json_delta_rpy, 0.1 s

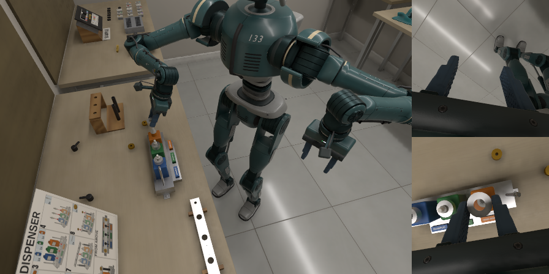R 432 -162 1014, 36 -22 -91, -50 -87 1, 32. L 258 410 1109, 0 -1 -100, 0 -100 1, 60. Base. Camera 771 486 1687, -47 -48 -74, -70 71 -2

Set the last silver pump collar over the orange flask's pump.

{"right": {"position": {"x": 0.0, "y": 0.2, "z": -0.7}, "grip": 0.27}}
